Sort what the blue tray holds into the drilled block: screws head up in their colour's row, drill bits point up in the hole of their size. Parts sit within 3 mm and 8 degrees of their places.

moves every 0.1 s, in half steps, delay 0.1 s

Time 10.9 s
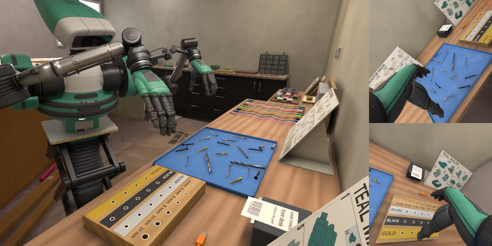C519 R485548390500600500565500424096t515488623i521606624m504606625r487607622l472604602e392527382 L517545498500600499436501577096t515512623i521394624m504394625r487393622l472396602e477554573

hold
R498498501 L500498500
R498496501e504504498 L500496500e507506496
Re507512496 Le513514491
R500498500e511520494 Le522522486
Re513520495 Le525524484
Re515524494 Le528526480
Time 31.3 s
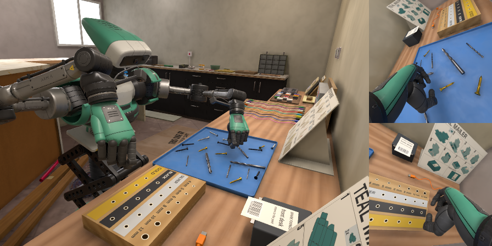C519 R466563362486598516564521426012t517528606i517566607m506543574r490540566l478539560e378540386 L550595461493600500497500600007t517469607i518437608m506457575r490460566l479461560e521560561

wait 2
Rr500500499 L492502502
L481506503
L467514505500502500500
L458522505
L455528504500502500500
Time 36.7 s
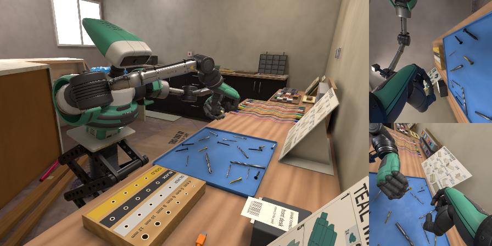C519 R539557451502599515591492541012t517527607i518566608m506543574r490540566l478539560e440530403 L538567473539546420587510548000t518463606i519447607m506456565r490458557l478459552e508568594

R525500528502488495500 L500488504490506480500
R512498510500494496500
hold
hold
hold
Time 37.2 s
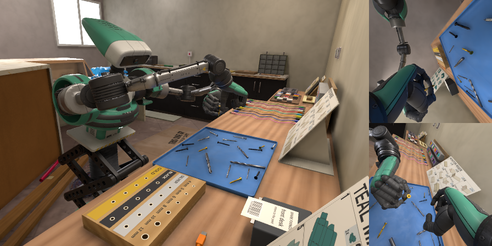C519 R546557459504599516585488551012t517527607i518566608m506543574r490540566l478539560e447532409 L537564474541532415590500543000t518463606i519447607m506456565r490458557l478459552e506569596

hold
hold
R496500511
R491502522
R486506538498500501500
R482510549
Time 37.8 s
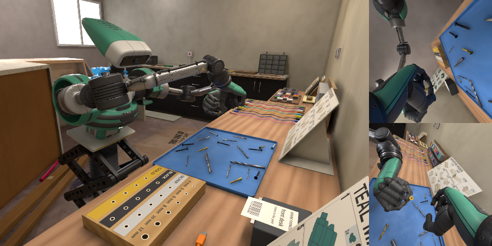C519 R545557462504599516585488551012t517527607i518566608m506543574r490540566l478539560e447532409 L537564474541533415590500543000t518463606i519447607m506456565r490458557l478459552e506569596

R477512556
R474512555
R476510546e496488500
R481510534
R489506519
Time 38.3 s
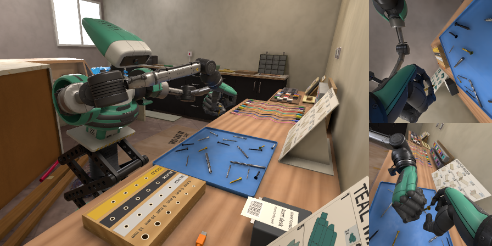C519 R539560474504599515585488551012t517527607i518566608m506543574r490540566l478539560e446531409 L537564474541533415590500543000t518463606i519447607m506456565r490458557l478459552e506569596

hold
R498500501
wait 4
R500500500t500505500i500495500
R500502500
Ri500495500
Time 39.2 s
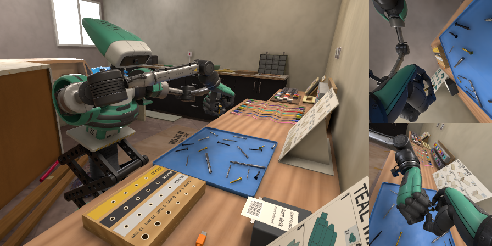C519 R538561476504599516585488551011t517528607i518565608m506543574r490540566l478539560e446530409 L537564474541533415590500543000t518463606i519447607m506456565r490458557l478459552e506569596

Ri501495500
Rt501501500i501495500
Rt501502500i501495500
Rt500503500i500495500
Rt499504500i500495500
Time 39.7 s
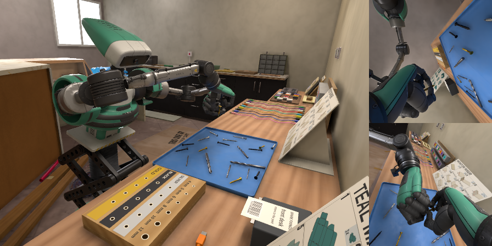C519 R538561476504599516585488551002t518533607i519557608m506543574r490540566l478539560e446530409 L537564474541533415590500543000t518463606i519447607m506456565r490458557l478459552e506569596

Ri501495500
Rt500503499i501496499
Rt500500498i500498498l501500499
Rt501502498i500497498m500500497r500500498l501500497
Rr500500497
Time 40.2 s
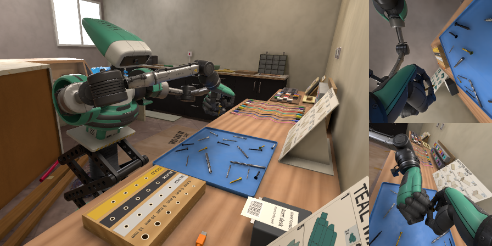C519 R538561476504599516585488551000t517536607i519553608m506543574r490540566l478539560e446530409 L537564474541533415590500543000t518463606i519447607m506456565r490458557l478459552e506569596

Rt501503499m500500497r500500497
Rm500500497r500500497l500500497
Rt500504498i500497498m500500497r500500497 Lt500499500i500502499
Rm500500497l500501498 Lt500501500i500501500
R500498500m500500497r500501498l500501499 Li500499500
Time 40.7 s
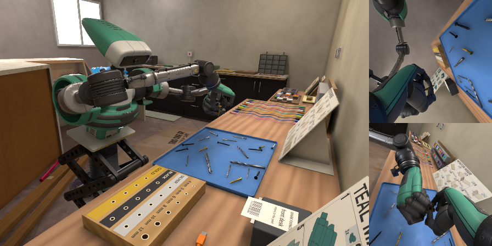C519 R538561476504599516585488551000t518536606i519553608m506543570r490540561l479539555e446530409 L537564474541533415590500543000t518463606i519447607m506456565r490458557l478459552e506569596

Lt500502500i500498500
Lt500502500i500497500
Lt500503500i500497500
Lt500508500i499490500m500501504r500501502l500501502
L498498501t500507500m500500506r500500504l500500503
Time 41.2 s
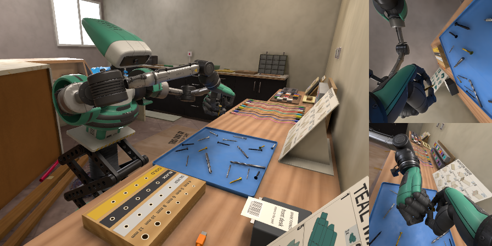C519 R538561476504599516585488551000t517536606i519553608m506543567r490541560l478540554e446530409 L537564474541533415590500543001t518465606i519444608m506456565r490458557l478459552e506569596

Lm500500506r500501504l500501504
Li499497500m500500505
R501500497 L497498504m500500504r500502504
R502498495 L496496509r500501505l500500502
R504496489 L493494517r500501503
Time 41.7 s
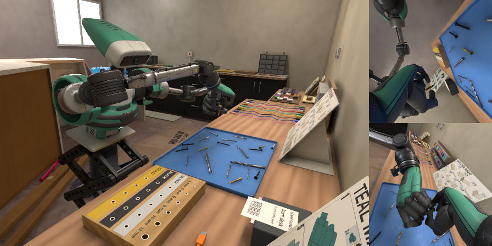C519 R538561475504599515585488551000t517536606i519553608m506543567r490541560l478540554e446530409 L537564474541533415590500543012t518472606i518434608m506456573r490459562l478460556e506569596

R504496485500502500500 L489490523m500500501r500500502
R497498477498508501500 L492492524501498502500l501501502
R486502467498516501500 L498494523503496505500
R469506451496530502500 L512502521507490514500
R450516431495548503500e429466455 L530512516511482526500
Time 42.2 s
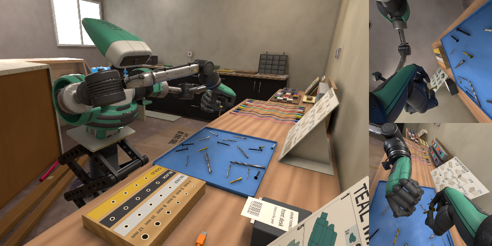C519 R538561471504599515588489547000t517536606i519553608m506543567r490541560l478540554e444530407 L536562479542534416589501545012t518472606i517434608m506456574r491460566l479461559e503566601

R432520413493562504500e412456454 L551522508516474537500
R419522400491572504500t501503499i501496498m500501499r500501499l500501499e406456460 L566528507520466546500
R415524392492578506500e410466467 L574534506523460551500
R413526389492582506500e415474473 L580536507524458553500
R414528389492582506500e430484481 L580536505524456553500
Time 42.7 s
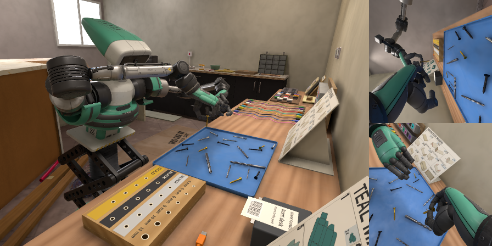C519 R522566449507600506600493496000t518536606i519552608m506544566r490542559l478541554e424521397 L549569482544559432573520565012t518472606i517434608m506456574r491460566l479461559e505565598

R414526389490582507500e441490485 L580536505523454551500
R415526388490582507500e452496488 L579534506522452549500
R414526386490582507500e457500490 L580536507521450547500
R414528386490582507500e464506491 L579536506521448547500
R416526390490582507500e471508492 L579538506520446546500
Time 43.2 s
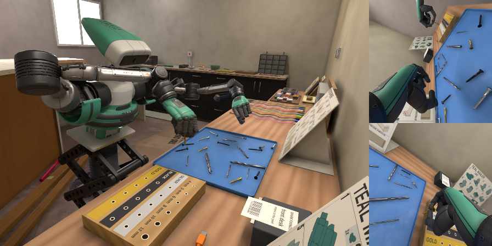C519 R500573421504600495574494433000t518536606i519552608m506544566r490542559l478541553e408520392 L568579485532587462531529591012t518472606i517434608m506456574r491460566l479461559e513564587

R422524398491574509500e479510493 L579536506520444541500
R434522412493564508500e486510494 L580538507520444539500
R452520435494548505500 L577536506518442536500
R468520458496532504500 L572536506516442532500
R483520479497516504500 L563532506514448524500
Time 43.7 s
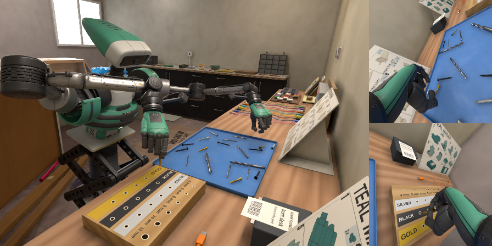C519 R483579397496599490526491404000t518536606i519552608m506544566r490542559l478541553e401522390 L587589487508599487477514596012t518472606i517434608m506456574r491460566l479461559e519561572

R494520492 L552524505512458519500
R497518499499502503500 L536516505508470512500
R498514501 L519508502504482504500
R500508500 L507504501
L503500501500498500500
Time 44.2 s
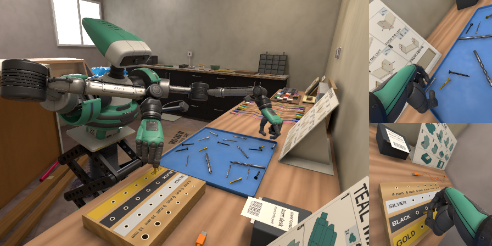C519 R481584394493599489519490402000t518536606i519552608m506544566r490542559l478541553e402524389 L598595488494600496446500584012t518472606i517434608m506456574r491460566l479461559e522558559

R500500500 L500500500
hold
hold
hold
R494500505 L495502498t500498501i500503500
R489502510 L490506494t500499500i500502499
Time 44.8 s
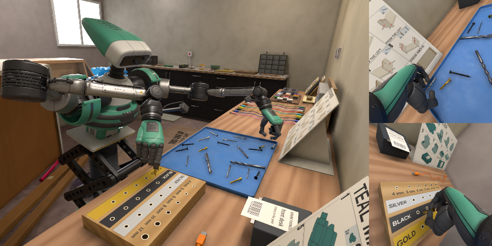C519 R481584394493599489519490402000t518536606i519552608m506544566r490542559l478541553e402524389 L598595488494600496445500584012t518472606i517434608m506456574r491460566l479461559e522558559

R480504514499500498500 L484514490t500496499i501504499m500500497r499500498l500500498
R476506519 L482522487500498500500t499500500i500501500m499500500r499500500l500500501
R474508520501500497500 L479528486t500499500i500502500m500500499r500500499l500500499
R478510518e486500498 L479532486t500500501i500500501m500500502r500500501l500500501
R484510512 L487532491t500499500i500501500m500500501
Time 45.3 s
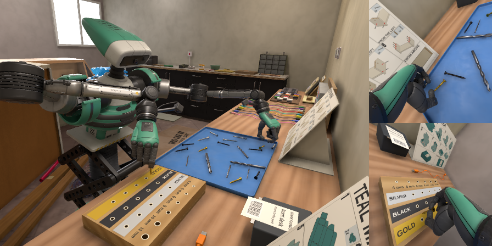C519 R476585398494599489519490402000t518536606i519552608m506544566r490542559l478541553e399526389 L595599486494600496444500583008t517470606i518437607m506456573r490460565l479461559e521561561

R490508507 L491532496t500497499i500504499m500500498r500499498l500500499
R494510501 L496524497t500499500i499500500m500500501r500500501l500500501
R494512496 L499516498i500499500m500500501r500500501e499500503
R493514495 L500508500t500501501
R493512495 L498506501502500499500
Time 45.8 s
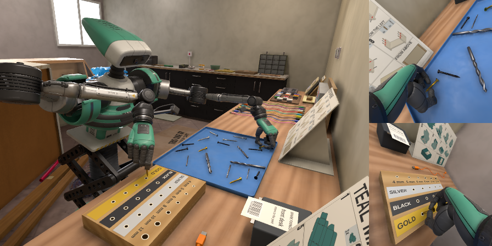C519 R474588399494599489518490402000t518536606i519552608m506544566r490542559l478541553e398526388 L593605484494600496444500583005t517468606i518439607m506457574r490460566l478461559e521563562

R499514498 L500506500
R502514499 Lt500502501i499498502
R503512501
Lt500502501
Lt500502501
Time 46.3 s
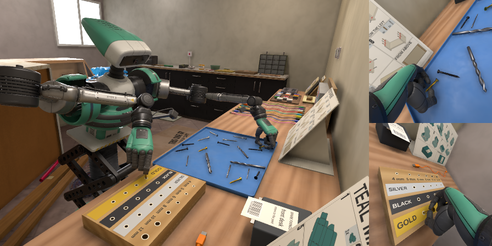C519 R473592399494599489518490402000t518536606i519552608m506544566r490542559l478541553e398528388 L593606484495600496444500583005t517468606i518438607m506457574r490460566l478461560e521563563

R500498500 Li499497502
Lt500502501
Li499497503
Rt500503499 Lt501499501i500501502
R502506499 L501506502t500496500i500504501
R502512499m500500499r500500499l501500499 L501506502
R500518500i500496497 Lt500496500i501505500
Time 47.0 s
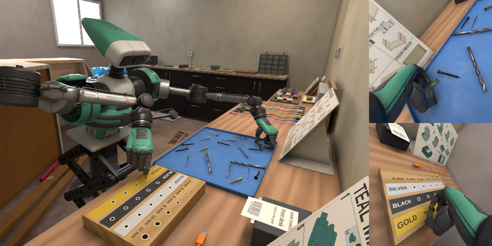C519 R473592399494599489518490402000t518536606i519552608m506544566r490542559l478541553e398528388 L593605484495600496444501583005t518468607i518439608m506457574r490460566l478461560e521563563

R500522500 Lt500497500i501505500
R500522500
R500516500 Lt500498500i500504501
R500508500 Lt500503500i499499500
Lt500500499i500501499m500500499r500500499l501500499
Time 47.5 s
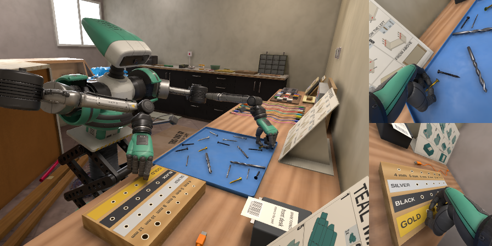C519 R473596399494599489518490402000t518535606i519552607m506544565r490542558l479541553e399529387 L593605484495600496444501583000t518463606i519445607m506457574r490460566l478461560e521563563

Lt500499498i500502498m500500497r500500497l501500497
Lt500498499
R500504500 Lt500498499i500502500m500500497r500500497l501500497
Rt500502499i500498499 L500500500m500500497r500500497l501500497
Rt501500500i500499500 L500496500m500500497r500500497
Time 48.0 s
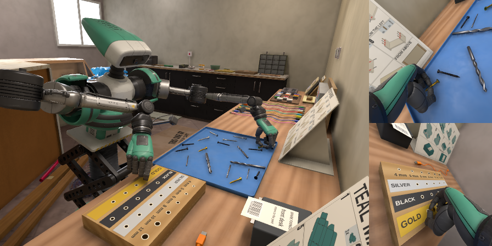C519 R473597399495599489518490402000t518535606i519552607m506544565r490542558l479541553e399530387 L593606484495600496444500583000t517464605i519446606m506456571r490460563l479461557e521563562

Rt500499500i500501500 L500488500t500498500i500502500m500500497r500500497l500500498
R500502500t500498500i500502500 L500478500m500500497r500500497l500499498
R500496500t500497501i500503500 L498470501498498501500t501497499i501503499m500500497r500499498
R498488501t500496501i500503500 L494468501496498502500
R498480501t499492500i498511500m500499503r500500502l500499502e496486504 L486468498490498507500m500499498r500499499l500499499
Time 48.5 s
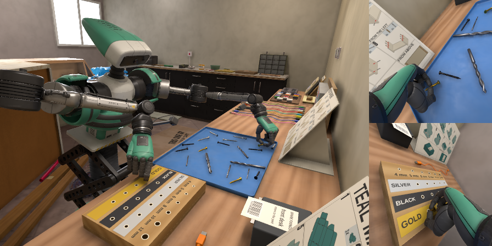C519 R473597399494599489518490402001t518533606i519554607m506544565r490542558l479541553e399530387 L593602484494600496444500583000t517463605i519447607m506456566r490460559l479460553e521562563

R501474502t499494500i498511500m500500506e496484504 L474466497481498512500i500503499r499499499
R508470512502496499500t500498500m500500506r500497504l500499505 L458466496470498520500
R518468527502494499500m500500506r500497504l500499504 L445466496461496526500r500499499
R535462547503490496500l500499504 L437462494455494531500t500497499r500499499
R551458571504486494500r500500502l500500502 L429458493453492537500
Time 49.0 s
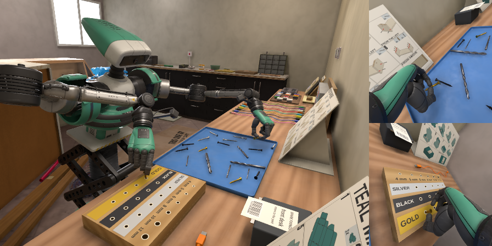C519 R474591401495599490521491403012t517528606i517566607m506544571r490539562l479539557e399526388 L584594483483596477442509581000t518463605i519447607m506455565r490459558l478459552e519563571

R565452591505480493500m500500501e566458530 L427458492452492539500
R574446604505478493500r500501501e575454539 L424458491455494540500
R578442608505476493500r500501501l501500501e577456547 L424458491456494542500e473514554
R579444610507476492500r500501501e576464549 L421458490458494546500
R579442610506474490500r500501501e571468552 L420456488461494546500i501504498
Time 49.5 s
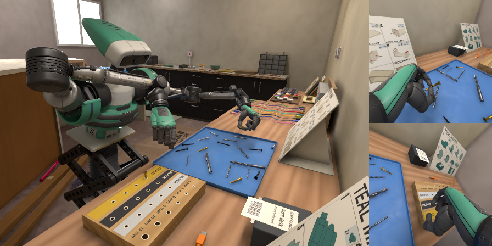C519 R491579423501600493535493407012t518528606i517566607m506543574r490540565l479539559e416517396 L565583480458571443433518572000t517463605i519447608m506455565r490458557l478459552e513568585

R579442610506474490500e570470559 L417456485463494547500
R577444609506476490500e564478557 L417458485466496548500
R577444605507478492500e559480560 L420458486469498549500
R567452590507480492500e550486556 L429464488475500544500
R553462572505484493500 L441470489482500536500
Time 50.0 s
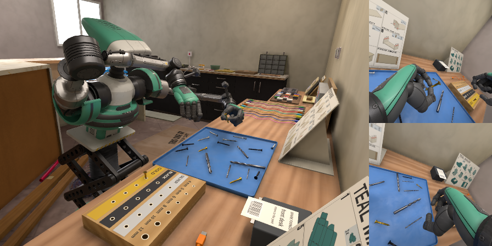C519 R510565451509600499553495416012t518528606i517566607m506543574r491540565l479539560e433510411 L544570476441529425424509564000t517463606i519448608m506455565r490458557l478459552e506570596

R535474547504488494500 L458480492487500524500e487512511
R520486526 L475488495494500514500e493514504
R510494511 L489496496e497512499
hold
R500498500
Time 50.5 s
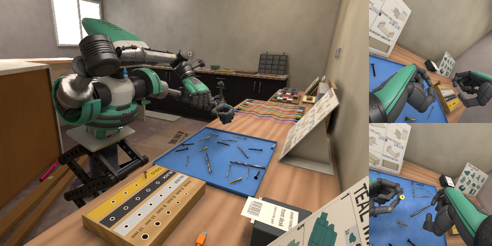C519 R519559462512599503560495421012t518528606i517566607m506543574r491540565l479539560e439509418 L535565474437510423423500563000t517463606i519448608m506455565r490458557l478459552e503572599

L500498500498500501500t501497500i500504497
hold
hold
hold
R508502507498498501500
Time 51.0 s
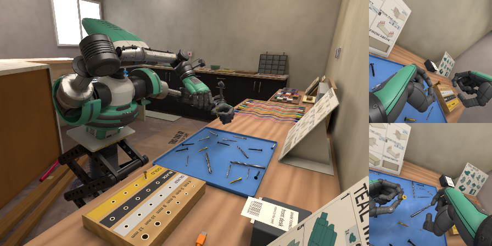C519 R519559463512599503560495420012t518528606i517566607m506543574r491540565l479539560e439508418 L535565474437509423423500563000t518463606i519448608m506455565r490458557l478459552e503573598

R520504517496498502500
R535508530494500501500
R546512539494500501500
R552514546
R553516543497500499500e541510560
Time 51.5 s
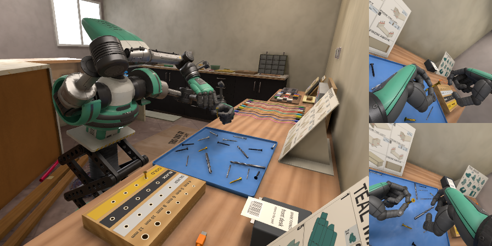C519 R525560467511599500561493421012t518528606i517566607m506543574r491540565l479539560e445510425 L535565474437509423423500563000t518463606i519448608m506455565r490458557l478459552e503573598

R545512536497500499500e532510551
R533510526e529518535
R519508515e521526510
Re513520498
hold
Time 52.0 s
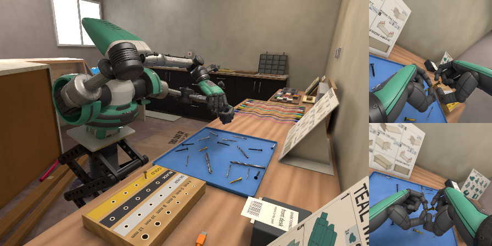C519 R535563476511599498561492421012t518528606i517566607m506543574r491540565l479539560e453514435 L535565474437509423423500563000t518463606i519448608m506455565r490458557l478459552e503572598

hold
L498500501
hold
hold
hold
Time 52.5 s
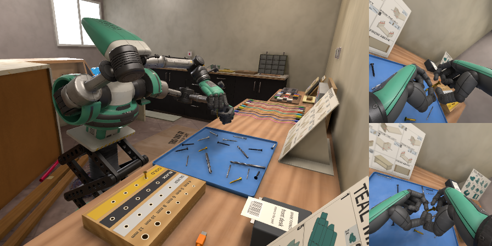C519 R535564476511599498561491421012t518528606i517566607m506543574r491540565l479539560e454515435 L535565474437509423423500563000t518463606i519448608m506455565r490458557l478459552e503572598

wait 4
R500498500
R500496500e504510496
R500490500
R499484498
R496478497
R492476497
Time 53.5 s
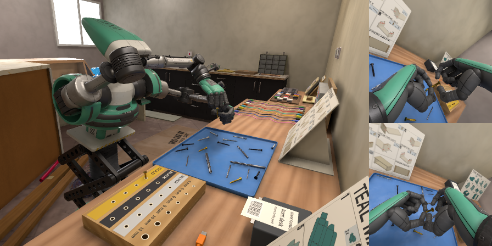C519 R535561475511599498561492421012t518528606i517566607m506543574r491540565l479539560e454516434 L535565474437509423423500563000t518463606i519448608m506455565r490458557l478459552e503572598

R480480487502500499500
R467486474504500498500
R454494461504500500500
R446500455504500500500
R446502455504500500500e457494441
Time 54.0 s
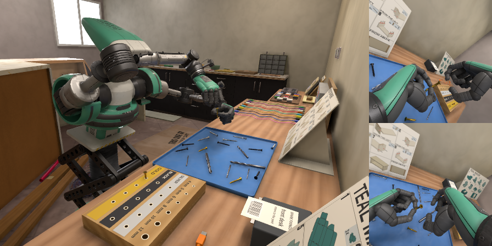C519 R528558470512599500561493421012t518528606i517566607m506543574r491540565l479539560e450514427 L535565474437509423423500563000t518463606i519448608m506455565r490458557l478459552e503572598

R451504460504500500500
R464502473
R479500486
R493500495
hold
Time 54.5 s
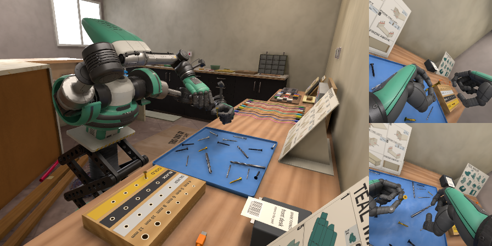C519 R519559462512599503561494421012t518528606i517566607m506543574r491540565l479539560e442513416 L535565474437509423423500563000t518463606i519448608m506455565r490458557l478459552e503572598

R500500500
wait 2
R508500507
R519504515499502498500
R534508528
R546512538
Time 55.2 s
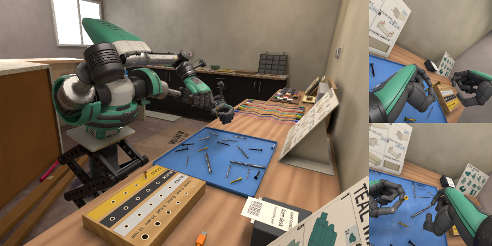C519 R521559464512599502561494421012t518528606i517566607m506543574r491540565l479539560e443514417 L535565474437509423423500563000t518463606i519448608m506455565r490458557l478459552e503573598

R553512543
R552514541499500498500e538508555
R546512533e528504548
R535510525499500498500e521504539
R518506513e514508520
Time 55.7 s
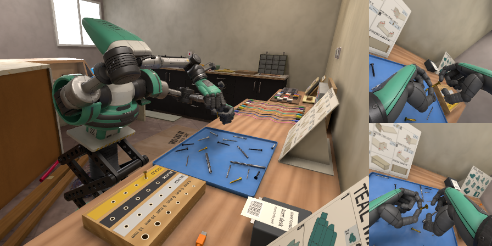C519 R533562473513599502560494420012t518528606i517566607m506543574r491540565l479539560e452516429 L535565474437509423423500563000t518463606i519448608m506455565r490458557l478459552e503572598

R507502505
hold
hold
R498500501
hold
hold
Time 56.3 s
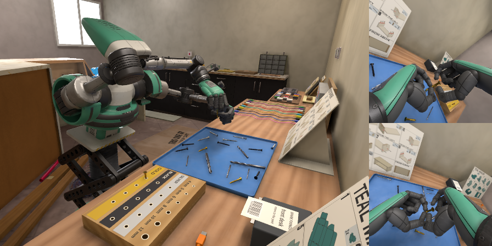C519 R535563475513599501560493421012t518528606i517566607m506543574r491540565l479539560e454517432 L535565474437509423423500563000t518463606i519448608m506455565r490458557l478459552e503572598

hold
R500502500t500505500i501496501
R500504500
R500504500i501495500
Rt500502500i500495500
Ri500495500
Rt500501500i500495500
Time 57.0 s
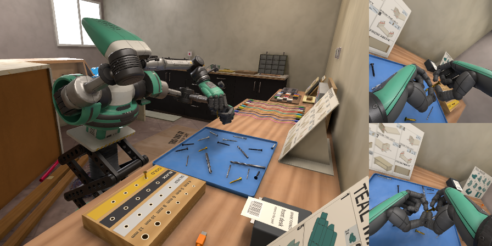C519 R535564475513599502560493421004t518533607i518561608m506543574r491540565l479539560e454517432 L535565474437509423423500563000t518463606i519448608m506455565r490458557l478459552e503572598

Rt500502500i501495500
Rt500503500i501495500
Rt500504500i501495500
hold
R500500500t500500499i500498499
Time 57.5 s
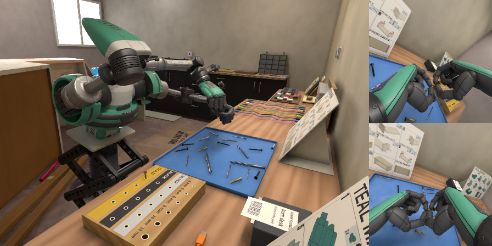C519 R535564475513599502560493421000t518536607i519554609m506543574r491540565l479539560e454517432 L535565474437509423423500563000t518463606i519448608m506455565r490458557l478459552e503572598

Rt500501498i500497497m500500498r499500498l500500498
Rm500500497r500500497
Rt501504498i501496498m500500497l500500497
Rm500500497r500500497
Rm500500497r500500497l500500498 Lt500498499i500502498
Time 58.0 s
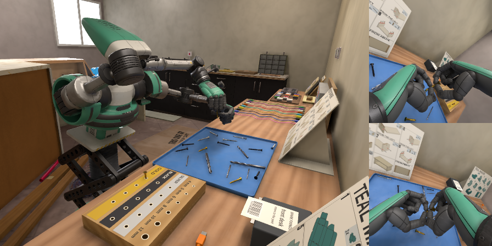C519 R535564475513599502560493421000t518535606i519552608m506544571r490540563l479539558e454517432 L535565474437509423423500563000t518463607i519448608m506455565r490458557l478459552e503572598

Ri500497499m500500497l500500498 Lt501500500i500501500
R499498498m500500497r500501498l500501498 Lt500501500i500499500
Lt500502500i500498500
Lt500503500i500497500
Lt500503500i499496500
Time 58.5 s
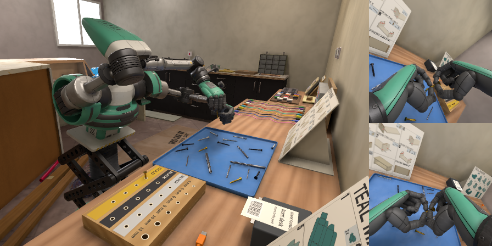C519 R535564475513599502560493421000t518536606i519552608m507544567r490541560l479540555e454517432 L535565474437509423423500563000t518464607i519446608m506455565r490458557l478459552e503572598

Lt500508501i499490500m500501505r500500502l500500502
Lt500507500i499490500m500500506r500503504l500501503
Lt500504500r500502506
Lm500500505r500500504l500501502
R497500499 L502498504r500499503l500500502
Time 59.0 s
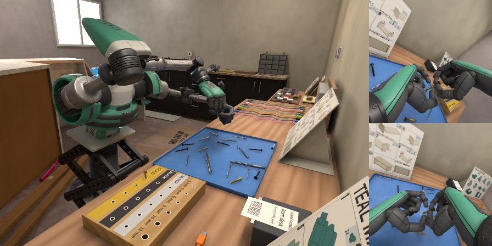C519 R535564475513599502560493421000t518536606i519552608m507544567r490541560l479540554e454517432 L535565474437509423423500563012t518472607i518435608m506456570r490460561l478460555e503572598

R496498496 L507498510m500501503r500500502
R491496491 L512498516r500500502l500500502e495506503
R489496487 L514498520r500500502e495508503
R482498478500502500500 L515498522502502499500e496506502
R474502466499504503500 L514500520504504496500l501500501
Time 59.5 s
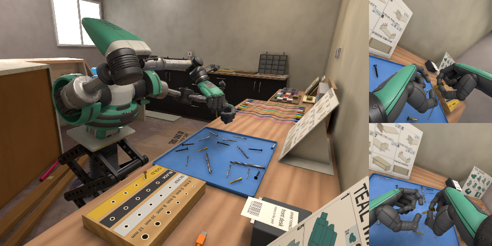C519 R534564473513599501560493421000t518536606i519552608m507544567r490541559l479540554e453517430 L537565477437509423423500563011t518472607i518434608m506457574r490460565l478460558e502573599

R463506444497510504500 L512506514509510491500
R448512423498514505500e460494442 L504512507513516485500
R435518401496518506500e447494430 L496520500519522479500l500501501
R422520384496522506500e437500422 L490524494525524474500
R416522376496524509500e430506421 L487528491531524469500
